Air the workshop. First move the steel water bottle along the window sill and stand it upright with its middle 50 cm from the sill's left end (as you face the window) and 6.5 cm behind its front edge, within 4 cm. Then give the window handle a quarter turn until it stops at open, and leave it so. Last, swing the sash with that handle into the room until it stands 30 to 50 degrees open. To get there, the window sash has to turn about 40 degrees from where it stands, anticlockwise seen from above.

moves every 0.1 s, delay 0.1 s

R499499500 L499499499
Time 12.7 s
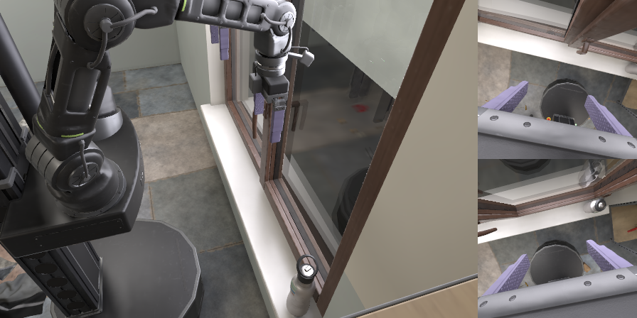C543 R518627417500600500527500404110e450538372 L486613496500600500527500404110e404534480

R499493497501499498500 L501501492500501498500
R500484493502499495500 L504504481500501494500
R500472487504498492500 L508507468500502490500
R501461484505497489500 L511509456499503487500
R502457481505496487500 L514510449499504485500
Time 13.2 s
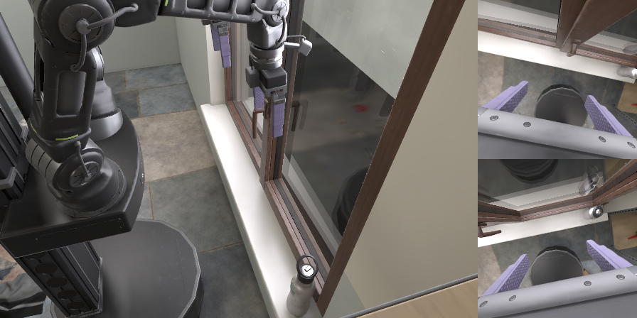C543 R519620414507600503529501404110e444536366 L489615488508600500525498403110e400533482

R502456481506496486500 L515510448500505484500
R502455481506496486500 L516508447500505484500
R502454481505496487500 L517507447500505485500
R501455482505496487500 L517507448500506486500
R501455483506497487500 L517506448500507486500
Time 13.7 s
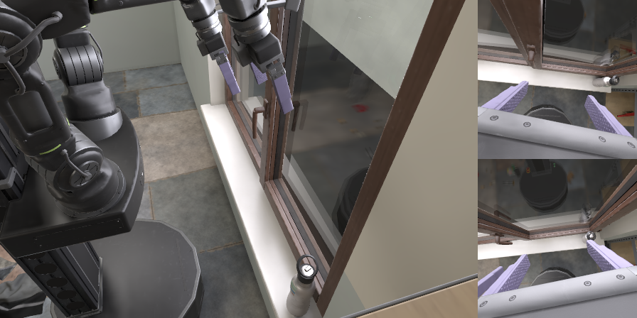C543 R520593403534593517538503407110e428535346 L498621457538593497514491401110e395533483

R501454482506497487500 L518505448500507485500
R501454482506496487500 L519505449500508486500e508497469
R501454482506496486500 L519505448501509487500e509498463
R501454482506496486500 L519503448501509487500e509500461
R500456483505497487500 L519502448500510487500e508502459
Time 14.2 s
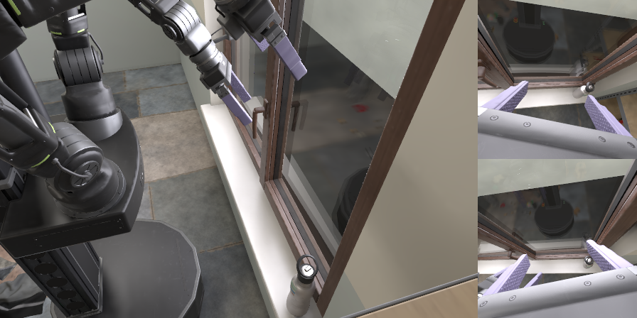C543 R521567393555578530545502411110e416540332 L508624427559581491497491400110e399531468

R500459485505497488500 L520502448500510487500e508505456
R501466488504497490500 L521502449500511487500
R500477492502498494500 L521501449500511488500
R500487497501499497500 L521500449500512488500
L522499449499512488500
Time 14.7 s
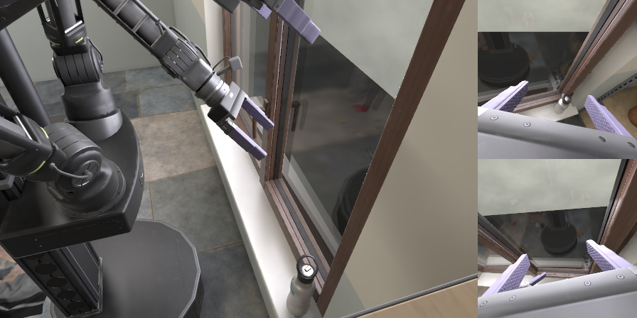C543 R522549385566565538550500413110e410544326 L519626398572566478475495403110e404535444

L521499451499511489500
L520499455499511490500
L516498464499509492500
L511498476499506494500
L506498488500503496500
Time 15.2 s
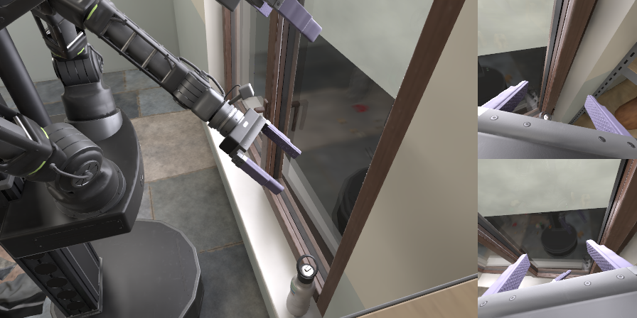C543 R522549385566565538550500413110e410545325 L529626374576553463457499410110e408545425

R498499501 L502499496
hold
hold
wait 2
L499499502
R498499502 L499498503
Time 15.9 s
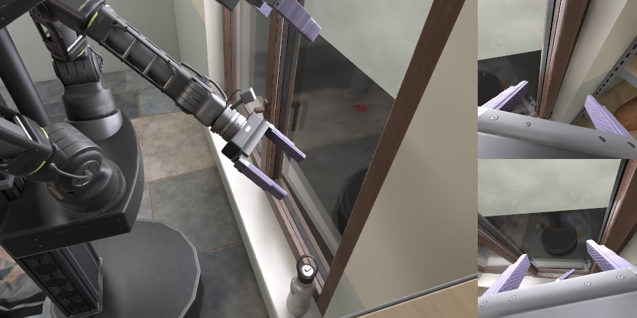C543 R522549385566565538550500413110e410545325 L530626371577551462455500410110e409547422

hold
hold
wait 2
R499501501e501504497 L499501501
R499504501e501507497 L499504501e499506499
R499507501e500510499 L499508500e500509499
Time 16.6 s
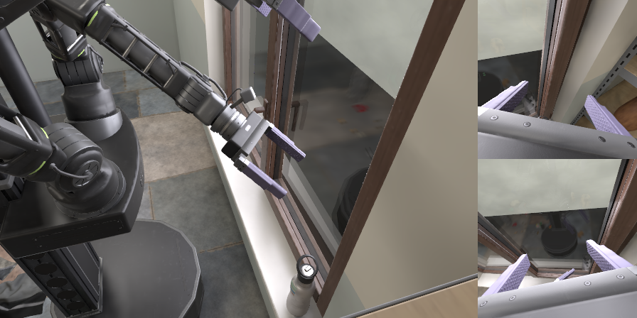C543 R521549386566565538550500413110e410545325 L530626372577551462456500410110e409547422

R499510501e499512499 L499511500e500512500
R499514501e499515499 L499513501e500515500
R499517501e499518499 L499516501e500518500
R499519501e499520499 L499519501e500520499
R499521501e498521499 L499522501e500522497
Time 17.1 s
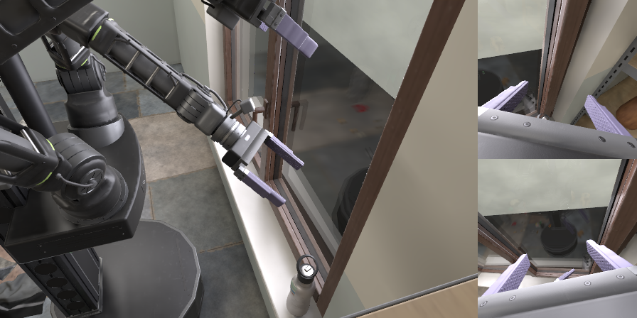C543 R521557385566565538550500413110e411552325 L530633372577551462456500410110e409554422

R498524501e497522498 L499525501e500523496
R498522501e498521499 L499522501e500522498
R499519501e499521499 L499519500e500520500
R499518501e500520499 L499517500e500519501
R499519501e499520500 L499518501e500520500
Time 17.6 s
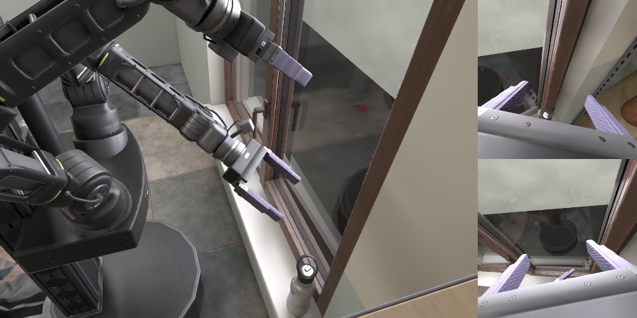C543 R521568385566565538550500413110e410564324 L530645372577551462456500410110e409566420

R499519501e499520500 L499519501e500520500
R499519501e500521499 L499519500e500521499
R499520501e500521499 L500519500e500521499
R499519501e499521500 L499519501e501520501
R499519501e499521500 L499520501e501520501
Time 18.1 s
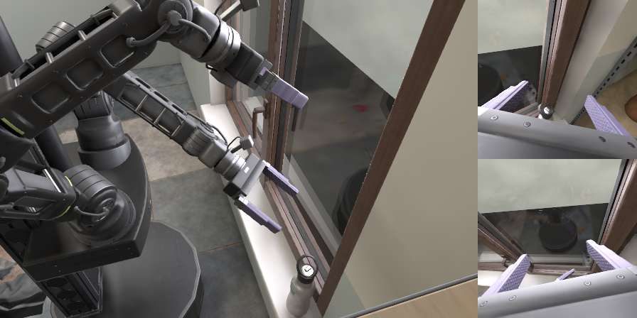C543 R521581385566565538550500413110e410575324 L530657372577551462456500410110e409578420

R499519501e500521500 L499519501e500520500
R499520501e499521499 L499520501e500521499
R499519501e499520499 L499519501e500520499
R499518501e499520499 L500518500e500520499
R499518501e499520500 L499518500e500520500
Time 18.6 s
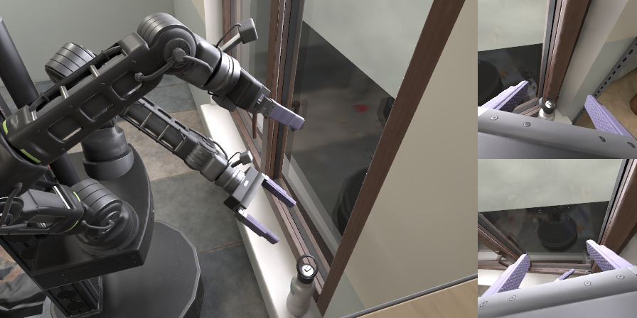C543 R521592386566565538550500413110e410586324 L530668372577551462456500410110e409589420

R499519501e500521500 L499519501e500520501
R499520501e499521499 L499520501e501521500
R499520501e499521499 L500520500e501520500
R499519501e499520500 L499519500e500520500
R499518501e500520500 L499518501e500520500
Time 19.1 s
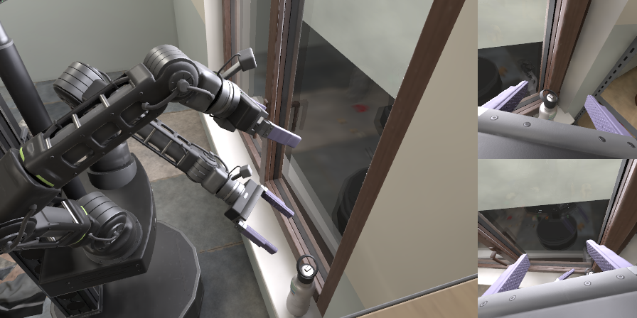C543 R521602386566565538550500413110e410598324 L530678372577551462456500410110e409600420

R499519501e499521499 L499519501e500520499
R499520501e499520499 L500519501e500520500
R499518500e499520500 L499518501e500520500
R499519501e499521500 L499519501e500520500
R499519501e500521500 L499519500e501520501
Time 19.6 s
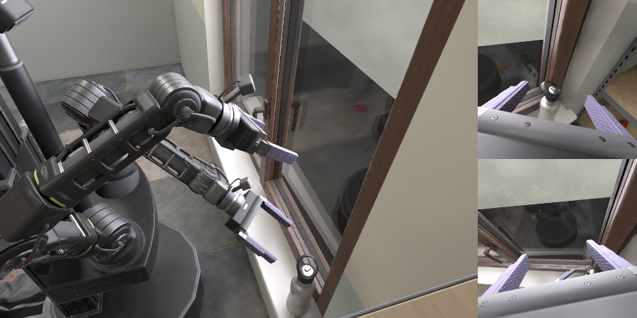C543 R521614385566565538550500413110e410609324 L530690372577551462456500410110e409611420

R500519501e500521500 L500519500e501520500
R500519501e500520499 L500519501e500520499
R499519501e499520499 L499519501e500520499
R499519501e499520499 L499519500e500520500
R499518501e499520500 L499518500e500520501
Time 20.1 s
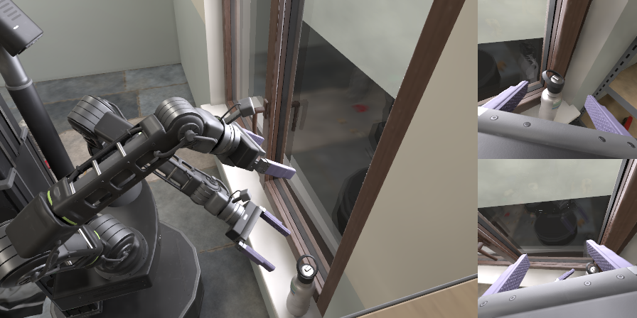C543 R521625386566565538550500413110e410620324 L530702372577551462456500410110e409623420

R499518501e499520500 L499518501e500520501
R499520501e499521499 L499520501e500521499
R499520500e499521499 L500520500e501521500
R499519500e499521499 L500519500e501520500
R499519501e500520499 L499518501e500520500
